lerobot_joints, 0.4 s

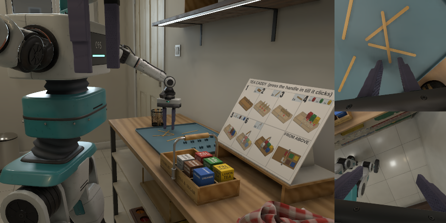R joints 164 75 -124 117 124 -115 45, 288 -359 417, 0 0 -100, 0 -100 0, 128. L joints 89 93 -119 81 95 -60 -114, 302 632 29, 0 0 -100, -98 19 0, 36. Torso joints 400. Base. Camera 454 -798 432, -11 97 -21, 99 11 1
{"right_j1.pos": 163.7, "right_j2.pos": 74.5, "right_j3.pos": -123.6, "right_j4.pos": 117.2, "right_j5.pos": 124.3, "right_j6.pos": -115.5, "right_j7.pos": 45.0, "right_grip.pos": 100, "left_j1.pos": 88.7, "left_j2.pos": 92.8, "left_j3.pos": -118.8, "left_j4.pos": 81.0, "left_j5.pos": 95.0, "left_j6.pos": -60.4, "left_j7.pos": -114.0, "left_grip.pos": 28, "t1.pos": 399.9, "forward.pos": 0.0, "left.pos": 0.0, "turn_left.pos": 0.0}

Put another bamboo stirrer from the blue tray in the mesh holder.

{"right_j1.pos": 163.6, "right_j2.pos": 74.4, "right_j3.pos": -123.6, "right_j4.pos": 117.1, "right_j5.pos": 124.4, "right_j6.pos": -115.4, "right_j7.pos": 45.0, "right_grip.pos": 100, "left_j1.pos": 86.9, "left_j2.pos": 91.2, "left_j3.pos": -120.3, "left_j4.pos": 79.6, "left_j5.pos": 96.6, "left_j6.pos": -57.2, "left_j7.pos": -114.4, "left_grip.pos": 15, "t1.pos": 399.8, "forward.pos": 0.0, "left.pos": 0.0, "turn_left.pos": 0.0}
